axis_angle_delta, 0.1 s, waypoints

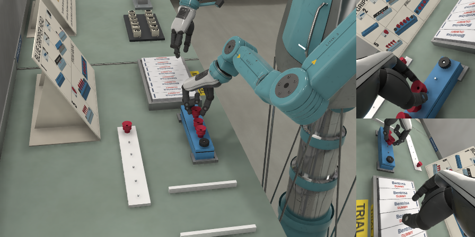R 356 -329 132, 0 0 -100, 67 74 0, 20, tips 15 22 124, 16 71 125, 6 43 74. L 365 -58 78, 0 0 -100, -94 34 0, 10, tips 15 -29 124, 15 -63 125, 7 -45 63. Base. Camera 645 1084 805, -17 -82 -54, -98 18 3

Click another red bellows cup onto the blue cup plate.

right position: 0.0 0.0 0.0; gripper: 2.0; thumb: 0.0 0.0 0.0; index: 0.0 -0.1 0.0; middle: 0.0 0.0 0.0
left position: 0.0 0.0 -0.1; gripper: 0.0; thumb: 0.1 -1.7 -0.5; index: 0.3 1.6 -0.5; middle: 0.0 0.1 0.1
base: 0.0 0.1 0.0
